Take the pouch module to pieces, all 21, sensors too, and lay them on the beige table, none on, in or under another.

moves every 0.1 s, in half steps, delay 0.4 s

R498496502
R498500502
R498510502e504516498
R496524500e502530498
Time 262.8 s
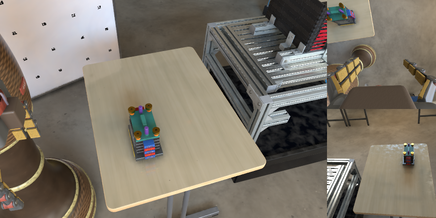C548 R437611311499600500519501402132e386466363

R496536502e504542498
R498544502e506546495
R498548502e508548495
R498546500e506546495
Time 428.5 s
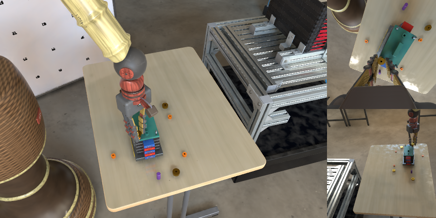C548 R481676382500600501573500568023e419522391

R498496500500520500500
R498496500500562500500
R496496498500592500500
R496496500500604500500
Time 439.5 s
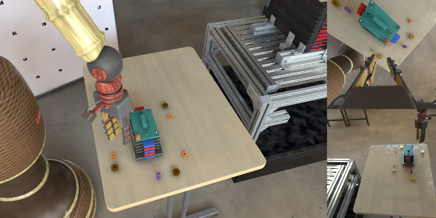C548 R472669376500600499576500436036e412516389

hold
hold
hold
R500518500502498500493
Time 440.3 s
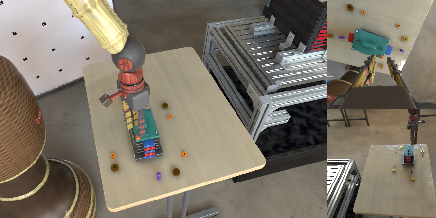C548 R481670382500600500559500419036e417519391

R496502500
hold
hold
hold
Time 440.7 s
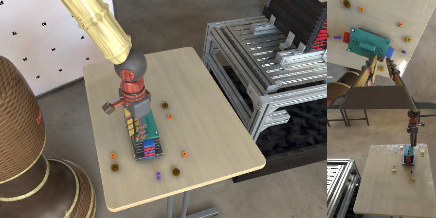C548 R481678382500600500559500419029e420523391

hold
R498496500500500500481
hold
hold
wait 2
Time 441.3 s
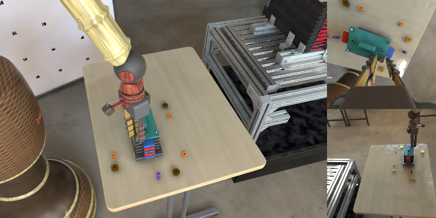C548 R481679382500600500559500419029e420523391

hold
hold
R498498500500500500496
hold
R498496500500500500496
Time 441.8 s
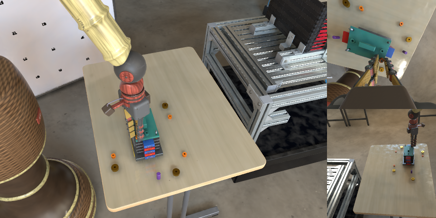C548 R481679382500600500559500419013e420523391

R496482500
R496454500
R498438486500508500500
R500438462500522502500
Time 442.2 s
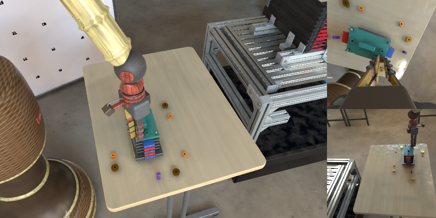C548 R481679381500600500559500419013e420523391

R503458431500534502500
R506482407500542500500
R505514401500546500500
R503542415498548500500
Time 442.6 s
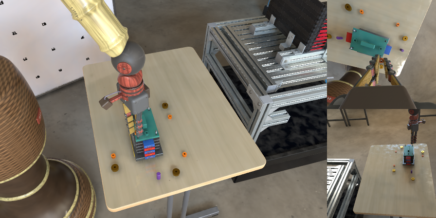C548 R480668378500600500553500415013e415517389

R500570444498550500500
R499592474498552498500
R497604494498550498500
R498602500498546498500
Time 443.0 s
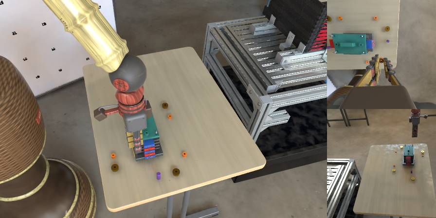C548 R482670358499600501522501402013e417521379

R496590502498542498500
R496574502500536498500
R498552504500524498500
R498534504
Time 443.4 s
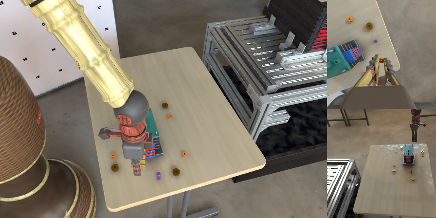C548 R482692354499600501485500401013e427535374

R498516502
R496506502
R496500502500502500500
hold
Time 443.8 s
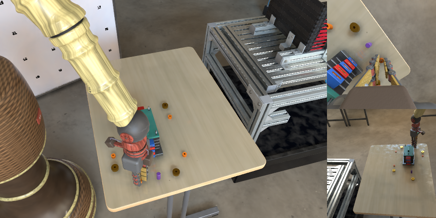C548 R482705354500600500467500406013e432545372

hold
R498500502500498500523
hold
hold
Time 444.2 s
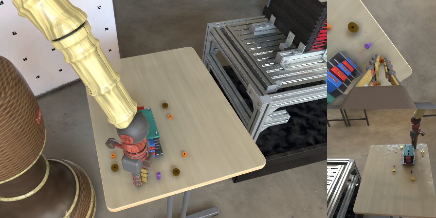C548 R482705355500600500466500406013e432545372

hold
hold
hold
hold
hold
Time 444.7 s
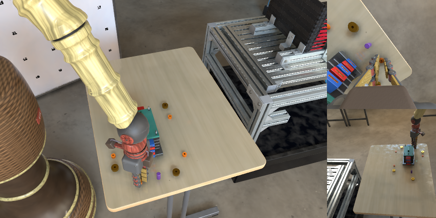C548 R482706355499600500467500406019e432546372

R498484500
R498462500
R498434500500506498500
R496412502500516500500
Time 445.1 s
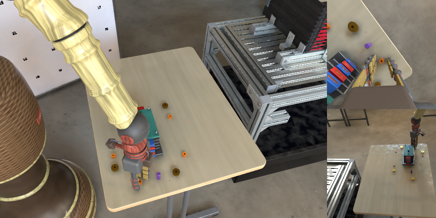C548 R482706355500600500467500406036e432545372

R496398502500524500500
R498392502500532500500
R499398512500538502500
R501412532500540502500
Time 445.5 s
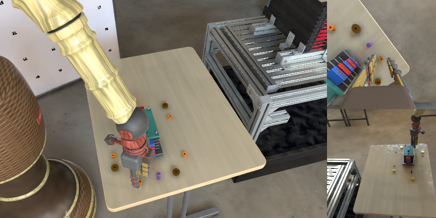C548 R482696355501600500464500407036e427536374

R502438560500542502500
R503468588502544502500
R503490604502544502500
R504500608500544500500
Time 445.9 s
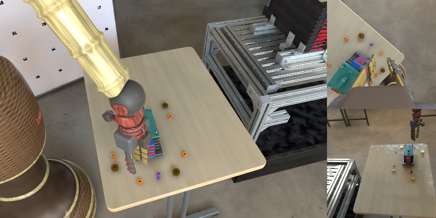C548 R482675356501600500442500419036e418522379

R505500602500542500500
R502500592502540500500
R500500576502536500500
R500500558502532500500
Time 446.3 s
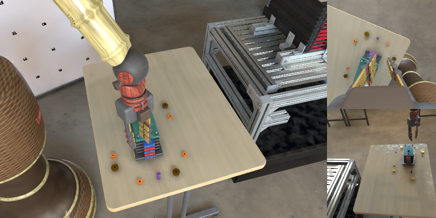C548 R483669375500600500419500442036e417519390

R500500536502522500500
R500498514502510500500
hold
hold
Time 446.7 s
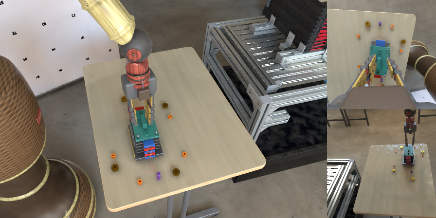C548 R484670392500600499406499465036e418519397

hold
hold
R500516502
R500534500
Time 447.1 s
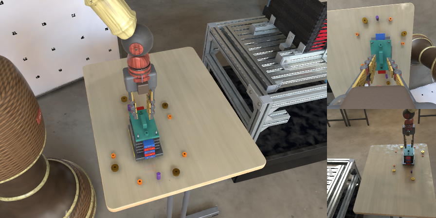C548 R484670397499600499403499475036e418519400

R498538500
R500528500
R498514500
hold
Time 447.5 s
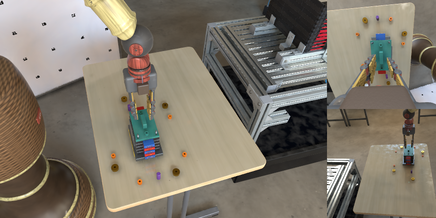C548 R484673397499600500403499474036e420521400

hold
hold
hold
R498498500500502498470
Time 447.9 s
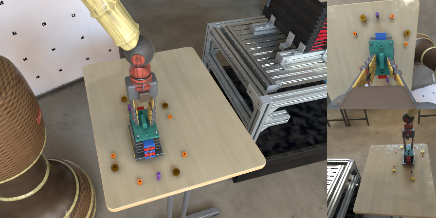C548 R485678397499600500403499474036e422524399

hold
hold
hold
hold
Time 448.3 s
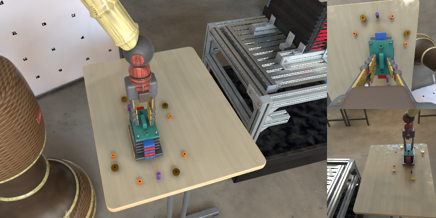C548 R485678397500600500403500475036e422524400

hold
hold
hold
hold
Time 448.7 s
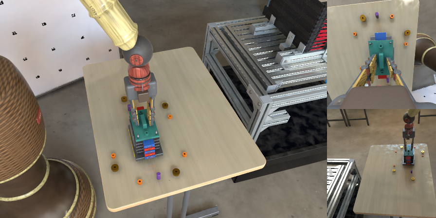C548 R485678397500600500403500475027e422524400

hold
hold
hold
R498488500
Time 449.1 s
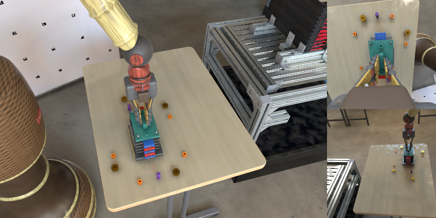C548 R485678397500600500403500475014e422524400

R498476498
R500460498
R498446500
R510438503
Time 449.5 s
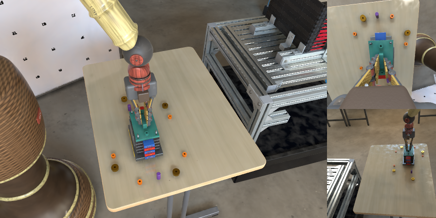C548 R485678397500600500403500475013e422524400

R531440509500498500500
R560456514
R583478519500498502500
R593498520
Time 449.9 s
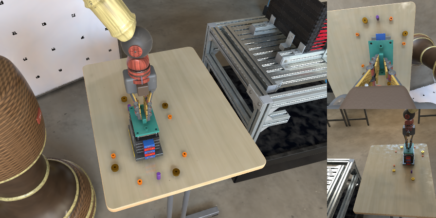C548 R486668397501600500403501475013e417518400

R593512520502498498500
R576532518502496496500
R550558513
R525580505500498498500
